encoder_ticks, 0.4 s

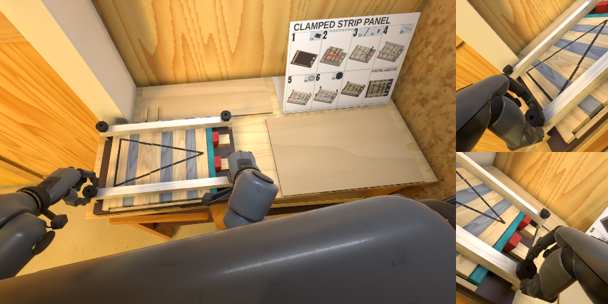R joints -22 26 -57 133 -36 -81 62, 319 -79 98, 1 1 -100, 99 -15 1, 15, tips 16 25 123, 25 69 125, 6 44 66, -13 40 59. L joints -43 64 -4 136 30 -37 26, 360 325 94, 1 -3 -100, -97 25 -1, 16, tips 16 -25 123, 26 -69 124, 6 -45 63, -14 -43 57. Torso joints 832. Base. Head -12 63. Camera 111 -14 676, 44 -9 -89, -21 -98 0
1802,2343,1403,3563,1637,1129,2754,15,16,25,123,25,69,125,6,44,66,-13,40,59,1564,2778,2001,3591,2385,1630,2343,16,16,-25,123,26,-69,124,6,-45,63,-14,-43,57,832,0,0,2048,1912,2767

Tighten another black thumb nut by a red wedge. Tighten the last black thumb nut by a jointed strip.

1782,2064,1413,3380,1410,881,3049,1,18,33,122,25,59,123,6,45,63,-13,42,57,1566,2780,2002,3588,2388,1634,2340,1,16,-35,121,25,-62,122,6,-44,64,-13,-43,57,832,0,0,2048,1910,2765
